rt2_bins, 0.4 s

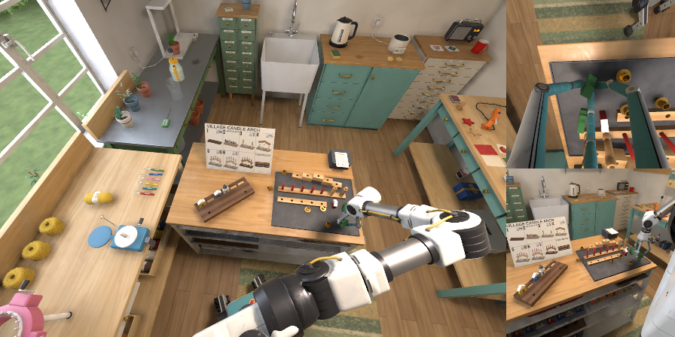R 220 -640 58, 0 0 -100, 89 45 0, 17, tips 0 -20 200, 10 7 199, -10 7 199. Base. Camera 50 -29 1175, 51 -23 -83, -40 -91 0

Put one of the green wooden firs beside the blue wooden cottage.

0 167 183 156 128 128 122 253 128 128 128 128 128 128 128 128 128 128 128 128
